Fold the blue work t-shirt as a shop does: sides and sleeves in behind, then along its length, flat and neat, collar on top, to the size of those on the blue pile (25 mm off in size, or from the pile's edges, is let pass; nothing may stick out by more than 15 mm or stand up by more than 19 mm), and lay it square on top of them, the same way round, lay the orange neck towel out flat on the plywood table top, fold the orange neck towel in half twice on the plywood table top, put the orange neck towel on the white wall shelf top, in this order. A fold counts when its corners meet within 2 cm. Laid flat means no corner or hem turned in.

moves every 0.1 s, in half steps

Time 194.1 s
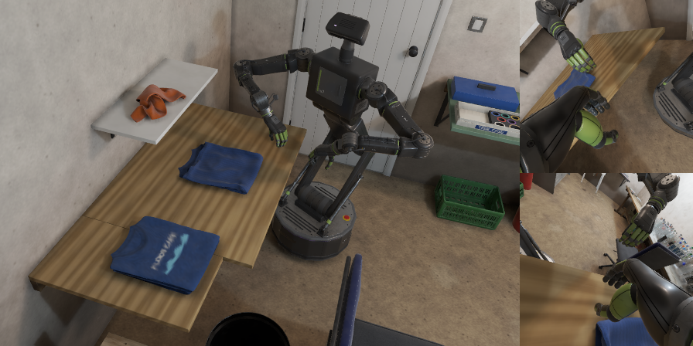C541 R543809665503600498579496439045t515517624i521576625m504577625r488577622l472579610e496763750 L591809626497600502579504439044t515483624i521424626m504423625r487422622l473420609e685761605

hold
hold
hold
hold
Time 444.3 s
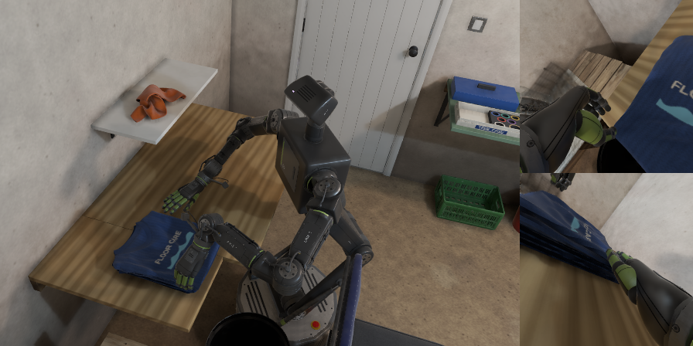C541 R444830558470588464444453432030t555604574i527643597m504654602r482645597l460623585e506791661 L461806463502600505563495577032t515477624i521430625m504429625r488429622l472427609e539762436

L495486510491516507500
L495488511493516507500
L494488513493514507500
L494490515493514507500
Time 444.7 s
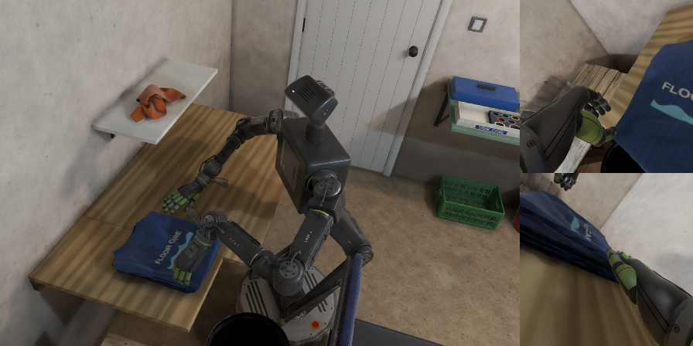C541 R444830558470588464444453432030t555604574i527643597m504654602r482645597l460623585e506791661 L460804466497600499572503570032t515477624i521430625m504429625r488429622l472427609e539762435

L494492515493514505500
L494494513493512505500
L494496513495510506500
L497498512496508504500
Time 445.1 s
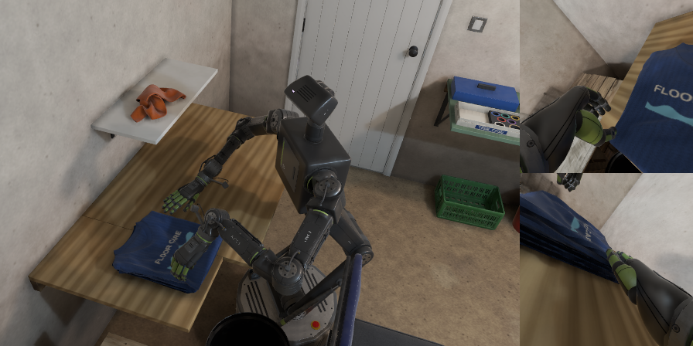C541 R444830558470588464444453432030t555604574i527643597m504654602r482645597l460623585e506791661 L458803468493600495578509562032t515477624i521430625m504429625r488429622l472427609e539762436

L497498508498506504500
hold
L502498500500502500500
hold
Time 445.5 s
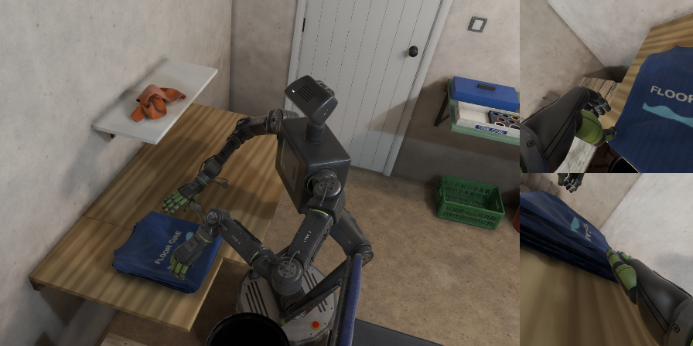C541 R444830558470588464444453432030t555604574i527643597m504654602r482645597l460623585e506791661 L457803469491599494579511560032t515477624i521430625m504429625r488429622l472427609e539762436

hold
hold
Lt515495500i501489501m500495502r500499500
Lt540474492i502467497m500478504r499488502l499496500
Lt551454477i504446487m500444496r498465500l495482498
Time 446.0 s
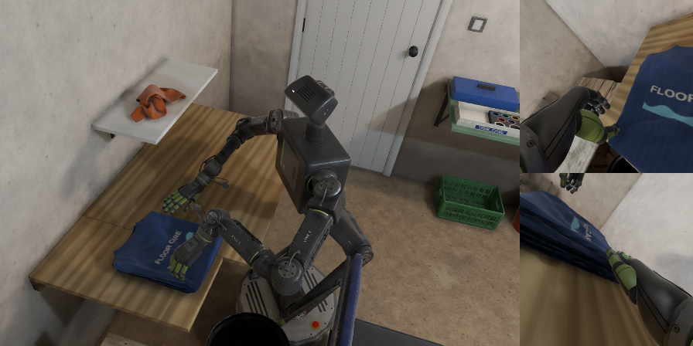C541 R444830558470588464444453432030t555604574i527643597m504654602r482645597l460623585e506791661 L457803469491599494580510560036t532471624i522417626m504422628r487426622l472427609e539762436

Lt536440461i505443474m501432482r496440486l491467491
Lt502440455i503464478m501445475r496443476l490460481
Lt489461470i502483486m501476485r498467481
Lt488482486i501492492m500490491l497486489
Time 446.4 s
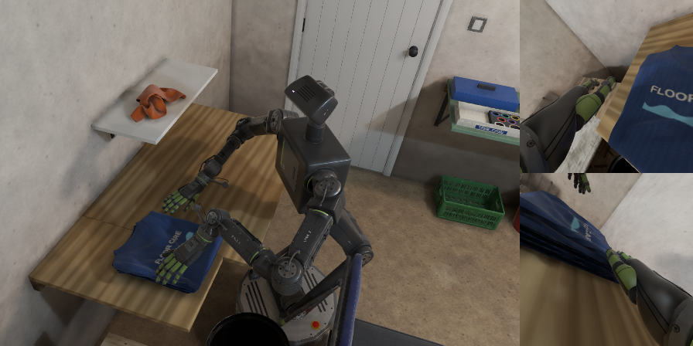C541 R444830558470588464444453432030t555604574i527643597m504654602r482645597l460623585e506791661 L457803469491599494579510560029t563401577i526362602m504352608r483362604l462385593e539762436

Lt493496499m500495494r499493494l499493492
Lt496498500r499494494l499495495
R506494497500498500500 L502498504500502502500
R511490493 L503498508498504504500m500499499r500498497
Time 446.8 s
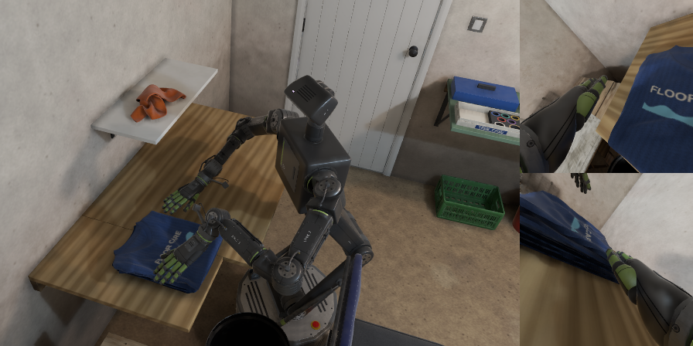C541 R445830558470588464444453432030t555604574i527643597m504654602r482645597l460623585e506790661 L457803470491599494580511559029t556396575i527357597m504347602r482357600l460377585e539762436

R513486489502496500500 L505500513498506504500r500498497
R517484488500494500500 L506500515498508504500
R522482484500494500500 L506500517497512506500t501501500
R524480481500494500500e488494497 L506502519497514508500
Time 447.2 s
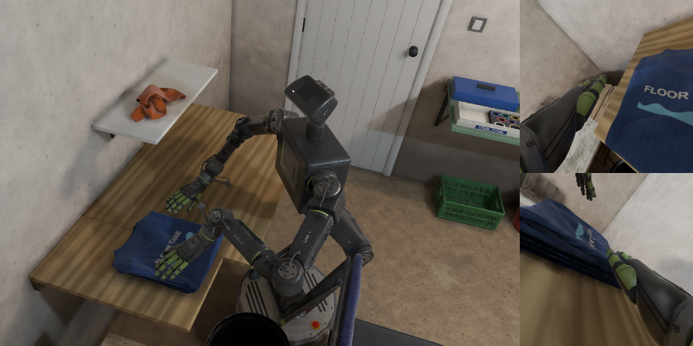C541 R448827556472589463446454430030t555604574i527643597m504653602r482645597l460623585e504790661 L458803473487599493583515554029t555396574i527357597m504347602r483357601l460377585e540763435

R527478477500492500500 L506504521495514510500t500501500r500497497
R529480475500490500500 L508508521495514510500t500499500
R531482473500490500500 L508508519495516510500r500497497
R533486473500490500500 L506510515495516510500r500498497
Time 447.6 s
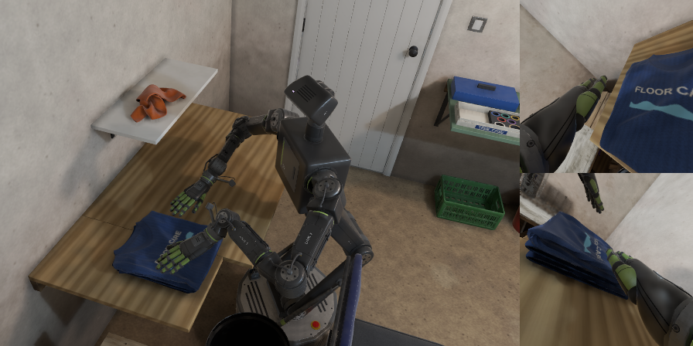C541 R454823550474589462451454426030t555604574i527643597m504653602r482645597l460623585e502789660 L459805477479597491587523544029t556396574i527357597m504347602r483355598l460377585e542765435

R533488471500490500500 L507512513495518510500
R531492471500492500500 L507512511495518510500e519500492
R534496469498492500500 L505512509497516510500r500499498
R534500467500492500500 L506514505497516510500r500499498
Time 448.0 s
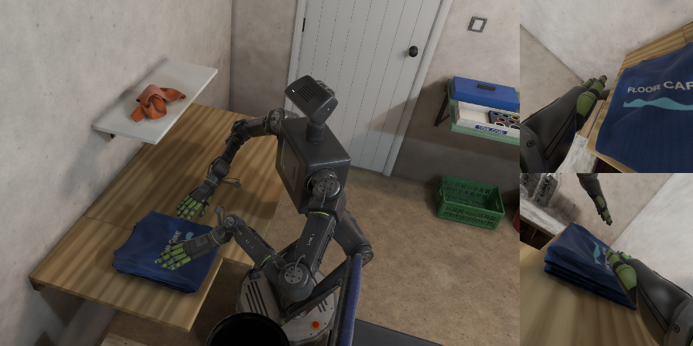C541 R461822543477588460456453423030t555604574i527643597m504653602r482645597l460623585e501791656 L459808479471595491590530531029t556396574i527357597m504347602r483356599l460377585e546766433

R534502465500492500500 L506518501497518508500
R534502464500492500500 L506520497497518508500
R536504462500492500500 L507524493499518508500
R536504464500492500500 L509528491499518508500
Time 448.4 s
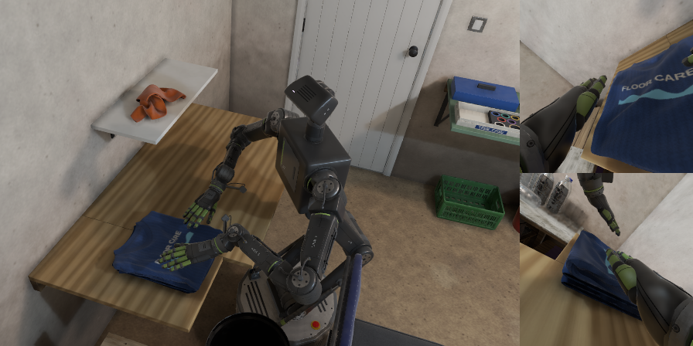C541 R468823535479589459461454420030t555604574i527643597m504653602r482645597l460623585e500796650 L460813479465593493591536518029t556396574i527357597m504347602r483358601l460377585e552767431

R534508467500492500500 L509532487499518508500
R529510473500492500500 L509536489499518508500
R524512481498492500500 L509540491499518508500
R521512488498494500500 L509540493499516508500
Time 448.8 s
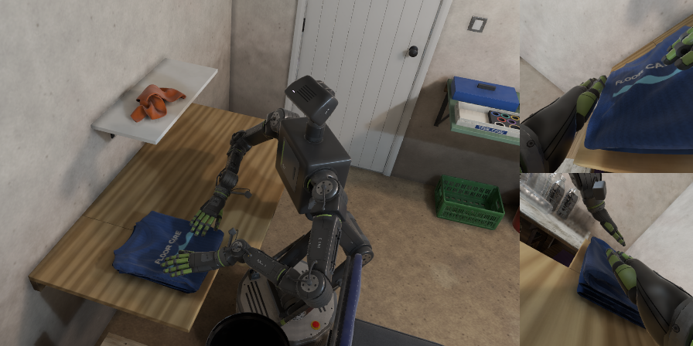C541 R474825529482588457466453418030t555604574i527643597m504653602r482645597l460623585e500800646 L461821476459591498591541505029t556396574i527357597m504347602r483358601l460377585e560768430

R517518494500496500500 L506538499499512506500
R514524498 L504536500500506504500
R510526499 L500534502500502504500e499516506
R508526501 L500530502
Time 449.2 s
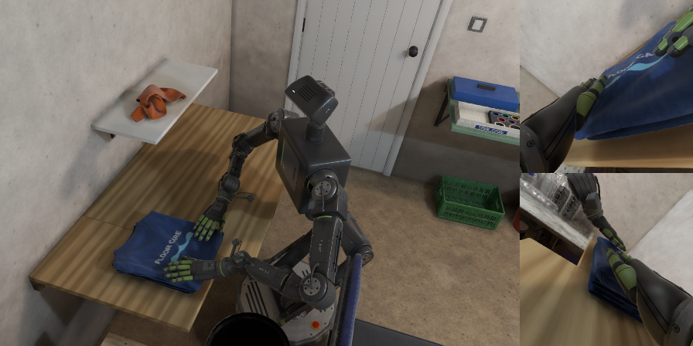C541 R477830528482589457467454418030t555604574i527643597m504653602r482645597l460623585e503802645 L461829475455589500589545500029t556396574i527357597m504347602r483358601l460377585e562772431

R506522501 L500524502
R504516500 L500518502
R502508502 L502510502
hold
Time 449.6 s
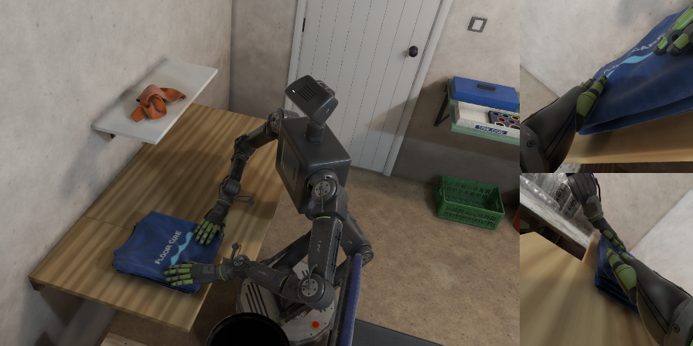C541 R478834528482589457467453418030t555604574i527643597m504653602r482645597l460623585e505804645 L461833476455589500589545500029t556396574i527357597m504347602r483358601l460377585e561775432

hold
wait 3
L500496502500500502500
hold
hold
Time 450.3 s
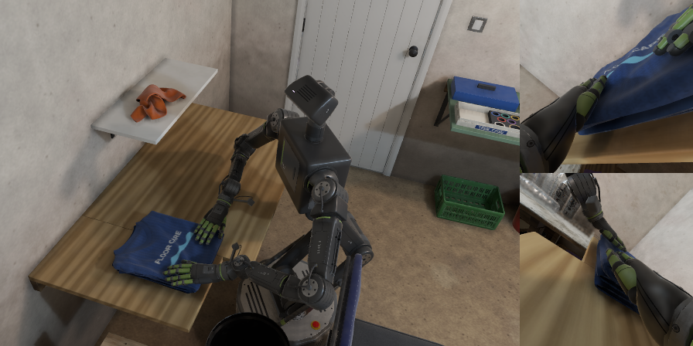C541 R478834528482589457467453418030t555604574i527643597m504653602r482645597l460623585e505804645 L461833476454589500589546500029t556396574i527357597m504347602r483358601l460377585e562775432

L502498502
hold
R500500502 L502500502
hold
R502502502 L502500502
R504504502 L502502502
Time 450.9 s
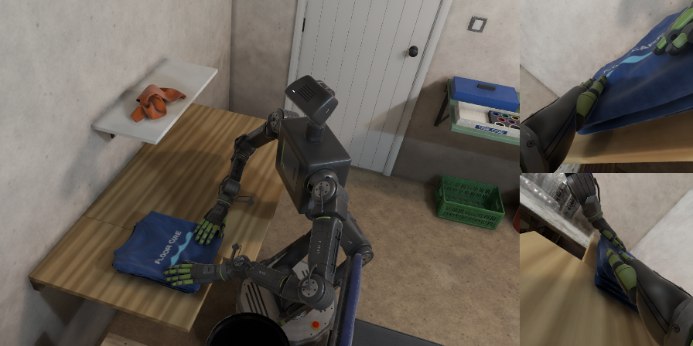C541 R478834528482589457467453418030t555604574i527643597m504653602r482645597l460623585e505804645 L461834476454589500589546500029t556396574i527357597m504347602r483358601l460377585e562775432

R504504502 L502504502
R502504500 L500504500
R502504500 L500504500r499497496
R502504502 L502504502500500498500
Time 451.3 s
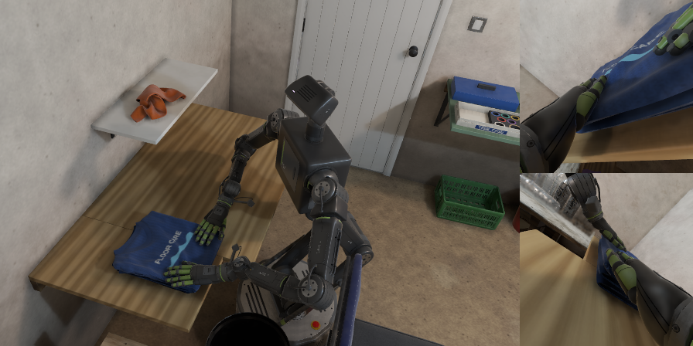C541 R478836528482588457467453418030t555604574i527643597m504653602r482645597l460623585e505804645 L461835476454589500589546500029t556396574i527357597m504347602r483358601l460377585e562776433

R502504502 L502504502r499496495
R502506502 L502504500r500496494
R502506500 L502506500r500496494
R502504500 L502506502r500497494
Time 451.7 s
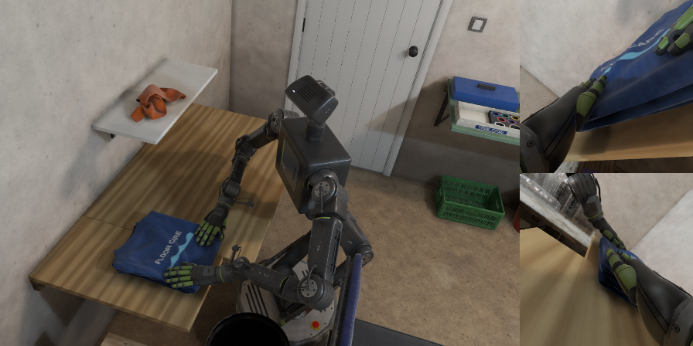C541 R478837528482588457467453418030t555604574i527644597m504653602r482645597l460623585e506804644 L461836476455589500589545500029t556396574i527357597m504346601r482355598l460377585e561777433

R502504502t501500500l499501498 L502506502r500497494
R502506502 Lm500501502r500497493
R502506502500500500500 L502504502r500496492
Rl500501498 L502504502r500497492
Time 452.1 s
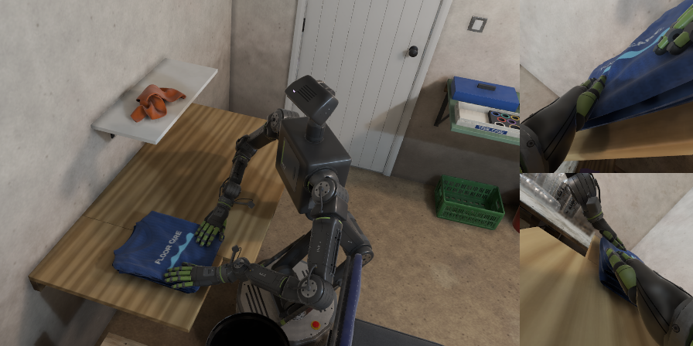C541 R478837528482588456467453418030t556604574i527644596m504654602r482645597l460623585e507805644 L461837476454589500589546500030t555396574i527356596m504345601r482352593l460377585e561777433

R502504502 Lt500501501r500501502
Rt500499501i500499501l500501497 Lm500502503r500504507
Rl500501497 L502502500500500498500i499501501
Rr501500501l500502496
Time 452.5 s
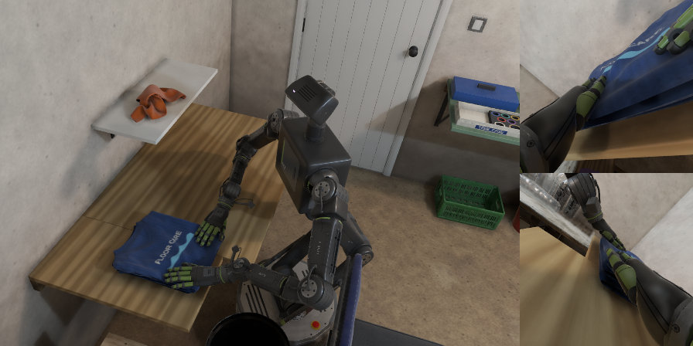C541 R478837528482588456467452418030t556604574i526644596m504654602r482645597l460623585e507805644 L461837476454589500589546501030t555396574i527356596m504345601r482354595l460377585e562777433

Rt500499502l500502495 Lt501500501m500501501r500501502
Rl500503494 L502504502m500501500
Rr500500499l499504492 Lt501500500r501501502
Rl499504491 Lt501501500m500503503r501502502
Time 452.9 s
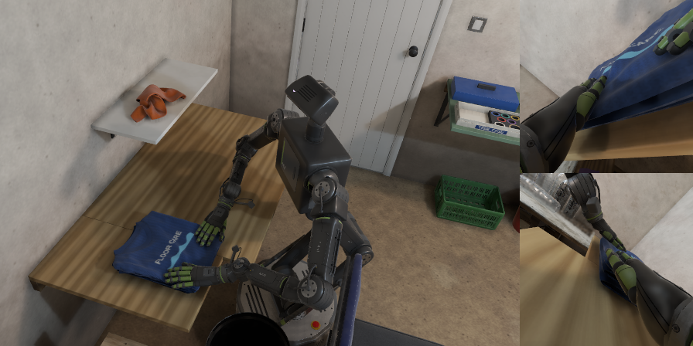C541 R478837528482588456467452418030t556604575i526644596m504654602r483645597l460625583e507805644 L461837476454589500589546501030t556396575i526356596m504345600r482354596l460377585e561777433

Ri501498502r500501498l499504492 Lt501500500
Rt499500501r500501498l500500499 Li500501502m500504504r500502502
Rl501496507
Rr500501497l501495509
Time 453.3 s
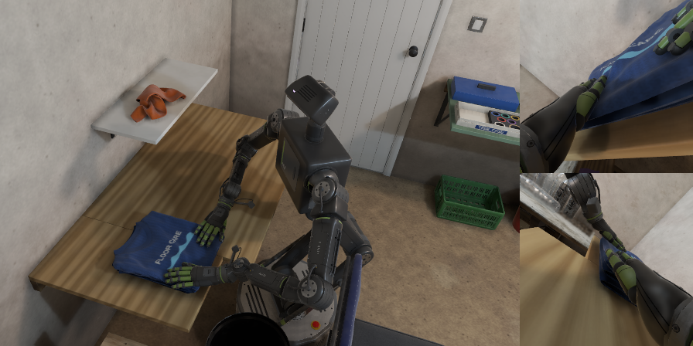C541 R478837528482588456467452418030t556604575i527643597m504653602r482645598l459627579e507805645 L461837476454589500589546501030t556396574i526356597m504347602r482355598l460377585e561777433

Rt501500500r500501497 Li501501501
Rr500501496 Li501501501
Rt499500500r500502495 Lm500502503
Rr500503494l500499501 Lt499500500
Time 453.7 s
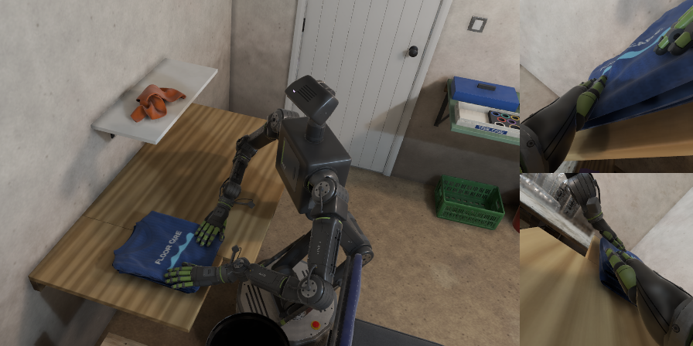C541 R478837528482588456467452418030t556604574i527643597m504654602r482645596l460624585e507805645 L461837476454589500589546501029t556396574i527356597m504347601r482356598l460377585e561777433

Ri500499501r500501499 Li500501500
Rr500500502l500499500 Lr501500500
Rr500498504
Rr500498503l501499500
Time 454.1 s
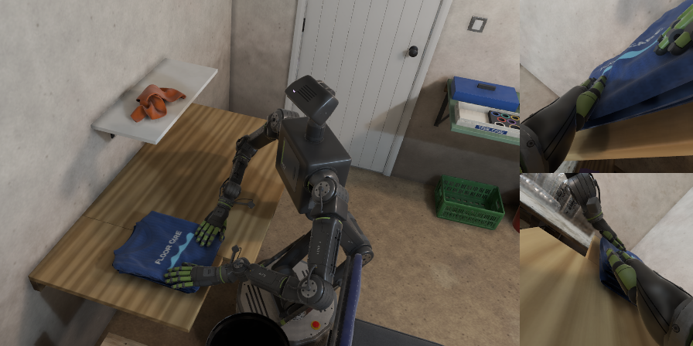C541 R478838528482588456467453418030t555604574i527644596m504654602r482647595l460623585e507805644 L461837476454589500589546501029t555396574i527357596m504347602r483355597l460377585e562777433

Ri501499502r500498502
Lt501500501
R500502502l500499501 L502502500
R500494502l500499502 L502494500i500501502r500501501
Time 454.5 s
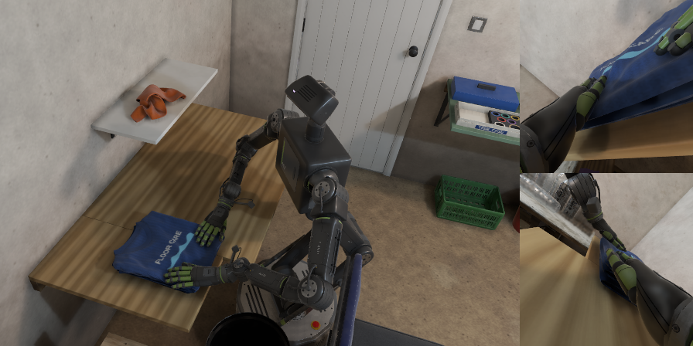C541 R478837528482588456467452418030t555604574i527644597m504654602r482645597l460623584e507805644 L461837476454589500589546501029t556396575i527357596m504347602r483355597l460377585e561777433

R502484502r500500501 L502486500t501500500
R502474504 L502478500t500500501
R501468506i500499500l500501500 L502468502i500500499r499500500
R503472510500502500500i499500499r500500499 L500458502498498500500t501500500i500499499m499500500
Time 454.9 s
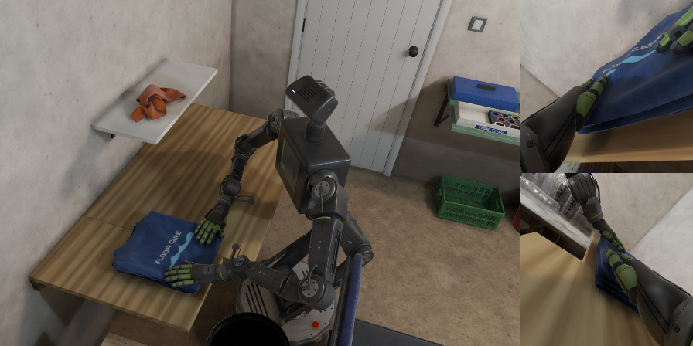C541 R478833528482588457467453418029t555604575i527642598m504653602r482645597l460622586e505803645 L461833476455589500589545500028t556397575i527358598m504349604r483356598l460377585e562775432

R504476519500504500500r500501498 L499454506498496498500t500499499m500498498r500499499
R502482532500506500500i500501499r500500499e503484528 L497454512500494496500e483476494
R501486544500506500500r500500501e508480539 L492454517501492494500t501500500
R500490552500506500500e517478544 L489456523499490494500t501500500
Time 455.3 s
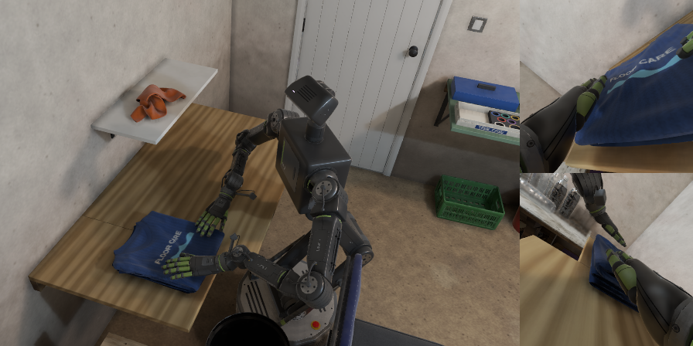C541 R479829535481588458464453419030t555604575i527643597m504653602r482646596l460623585e506800651 L460824478458591498590542505029t556396574i527356597m504347602r483355597l460377585e559770431

R500490554500506500500 L491456529499488494500
R499492550500506500500r500499500 L492456533501490494500
R499494546500506500500 L493458531501490494500t498500500
R497494544500504500500 L493458529501488494500
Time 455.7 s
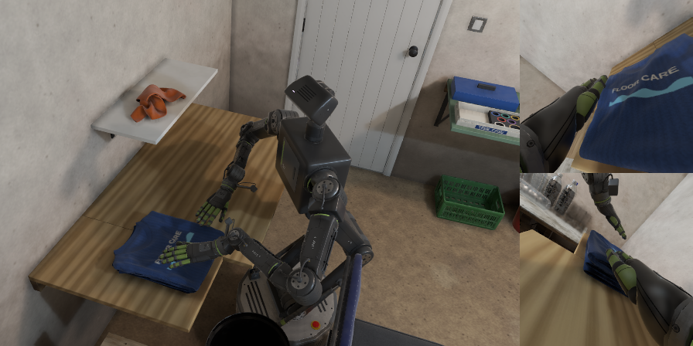C541 R478828545479588458460453421030t555604575i527643597m504653602r482644598l460623585e511795660 L459815484462592495592538512030t557396574i527356597m504347602r483355597l460377585e551769433

R495494544500504500500 L495460528501488492500t499500500
R495496544500506500500 L495460528501488492500
R495496542 L497462528501488494500e456490517
R496494538500504500500 L499466526500488496500e460490516
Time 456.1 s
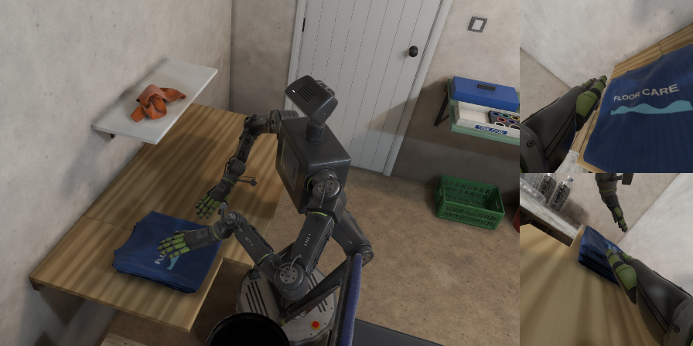C541 R477827555478588459457453423030t555604575i527643597m504653602r482645597l460623585e515788668 L458807490468594493592533521030t556396574i527356597m504347602r483355597l460377585e542768436

R495496532 L498472522500490496500
R497498524 L498478516500494496500
R496498516502502500500 L501484510500496498500
R499498506
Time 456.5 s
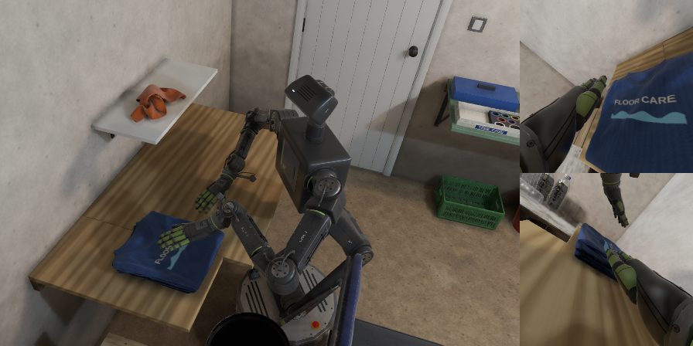C541 R476827560477589460456454423030t555604575i527643597m504653602r482645597l460623585e516784672 L457802493471595491592531526030t556396574i527356597m504347602r483355597l460377585e536767439

R502498502 L502496502
hold
hold
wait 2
R502500498 L502498498
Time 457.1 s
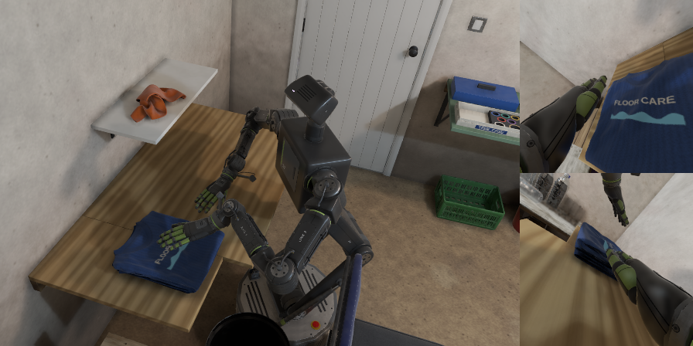C541 R476827561477589460456454423030t555604575i527643597m504653602r482645597l460623585e516784672 L457802494471595491592531526030t556396574i527356597m504347602r483355597l460377585e535767439

L504498496
hold
hold
hold
R502492500 L502494500
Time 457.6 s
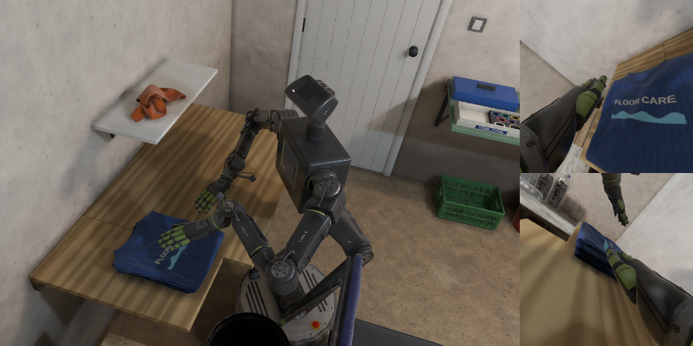C541 R476827561477589460456454423030t555604575i527643597m504653602r482645597l460623585e516784672 L458802493471595491592531526030t556396574i527356597m504347602r483355597l460377585e536767439

R502478500e500482500 L502480500e498480502
R502462500e500464500 L502462500e498462500
R502450500e500454502 L500448500e498454500
R502448500e498454502 L502448500e498456500
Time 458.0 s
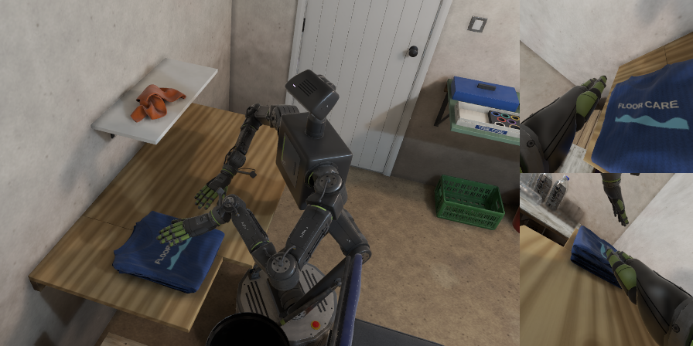C541 R476820561477589460456454423030t555604575i527643597m504653602r482645597l460623585e516777672 L457795493471595491592531526030t556396574i527356597m504347602r483355597l460377585e535760439

R502454498e498458500 L502454500e498458500
R502462498e502462498 L504462500e500460500
R502474500e504468498 L502474500e502468502
Re504484498 L502488500
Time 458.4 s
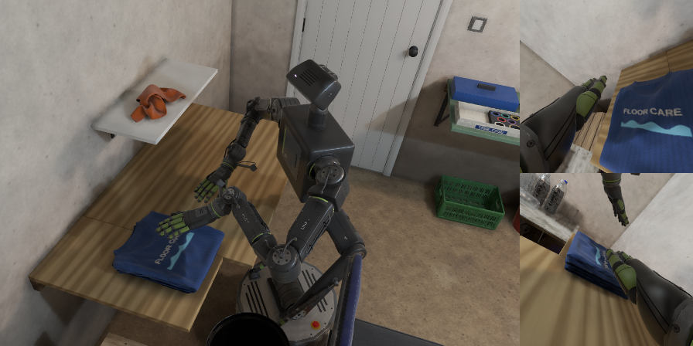C541 R475812561477589460456454423030t555604575i527643597m504653602r482645597l460623585e516769672 L457787493471595491592531526030t556396574i527356597m504347602r483355597l460377585e536751439

hold
R504498500
hold
hold
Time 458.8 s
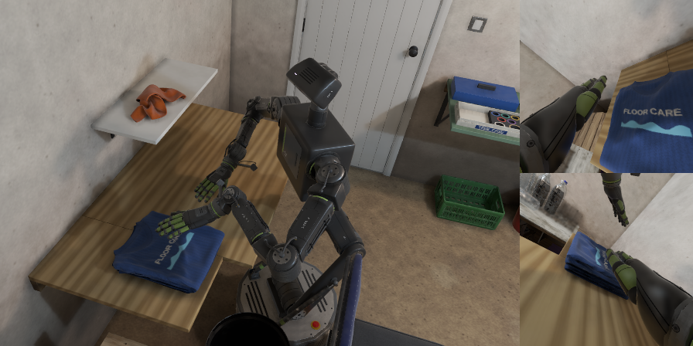C541 R476812561477589460456454423030t555604575i527643597m504653602r482645597l460623585e517769672 L457787494471595491592531526030t556396574i527356597m504347602r483355597l460377585e536751439

L502496498t501500501i500501501
Lt514512507i499506507m500503503r500501501
Lt523538524i497514514m500515512r501508508l501502502
Lt509568541i495528522m500530520r503517515l504507508
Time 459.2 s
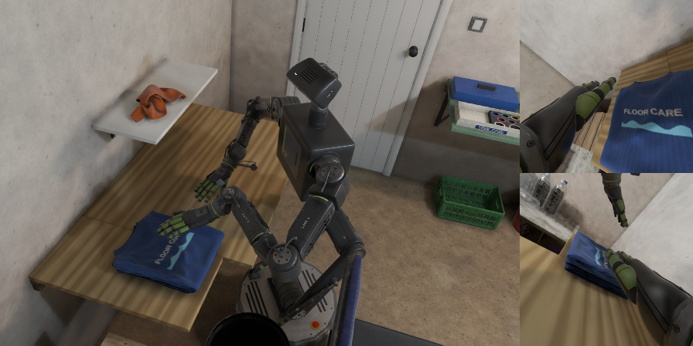C541 R476812561477589460456454423030t555604575i527643597m504653602r482645597l460623585e517769672 L457787493471595491592531526041t574417588i525366607m504356611r483360602l461378587e536751439

Lt471588544i496528519m500533517r504523517l508513513
Lt440582528m500531511r504527515l510514513
Li499512506m500519504r502522510l507509507
Lt471525498l504505504
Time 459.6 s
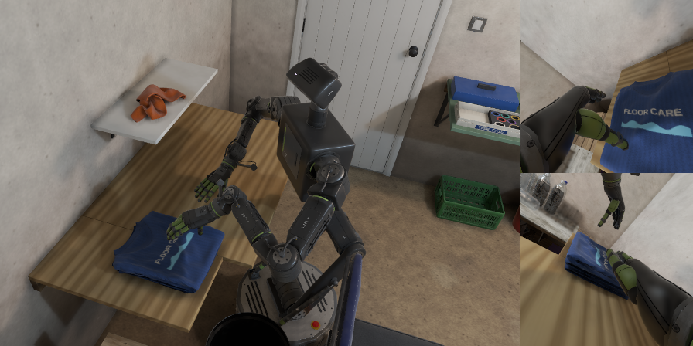C541 R476812561477589460456454423030t555604575i527643597m504653602r482645597l460623585e517769672 L457787493471595491592531526096t521507625i522392623m504392625r487390620l470393600e536751439

Lt489509497l501503502
Lt496503499
hold
Ll501501501
